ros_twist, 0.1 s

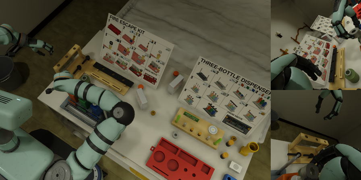R 431 74 220, -2 2 -100, 71 71 1, 24, tips 13 20 104, 21 57 105, 5 56 105. L 491 252 265, 14 -16 -98, -63 75 -21, 27, tips 12 -20 104, 20 -58 105, 5 -59 105. Base. Camera 159 -490 1192, 38 24 -89, 54 -84 0

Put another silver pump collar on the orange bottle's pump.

right_twist: {linear: {x: 0.004, y: -0.005, z: -0.018}, angular: {x: 0.03, y: 0.06, z: 0.00}}
right_gripper: {position: 0.009}
right_thumb: {thumb_x: 0.000, thumb_y: 0.000, thumb_z: 0.000}
right_index: {index_x: 0.000, index_y: 0.000, index_z: 0.000}
right_middle: {middle_x: 0.000, middle_y: 0.000, middle_z: 0.000}
left_twist: {linear: {x: 0.000, y: 0.000, z: 0.000}, angular: {x: 0.00, y: 0.00, z: 0.00}}
left_gripper: {position: 0.027}
left_thumb: {thumb_x: 0.000, thumb_y: 0.000, thumb_z: 0.000}
left_index: {index_x: 0.000, index_y: 0.000, index_z: 0.000}
left_middle: {middle_x: 0.000, middle_y: 0.000, middle_z: 0.000}
cmd_vel: {linear: {x: 0.000, y: 0.000}, angular: {z: 0.00}}
